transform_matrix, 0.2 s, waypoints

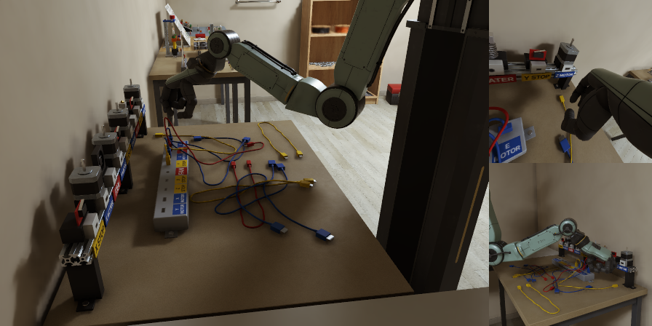R 475 -407 66, 22 6 -97, 49 -87 6, 8, tips 22 37 128, 24 75 131, 8 52 90, -13 48 80. Base. Camera 678 674 434, -32 -84 -43, -93 36 -1
matrix: 0.842 0.491 0.222 0.475 0.492 -0.869 0.057 -0.407 0.221 0.061 -0.973 0.066; gripper: 0.008; thumb: 0.022 0.037 0.128; index: 0.024 0.075 0.131; middle: 0.008 0.052 0.090; ring: -0.013 0.048 0.080
base: 0.000 0.000 0.000

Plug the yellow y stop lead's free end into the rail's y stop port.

matrix: 0.935 0.253 0.250 0.481 0.255 -0.967 0.026 -0.416 0.248 0.039 -0.968 0.053; gripper: 0.007; middle: 0.007 0.052 0.090; ring: -0.014 0.048 0.080
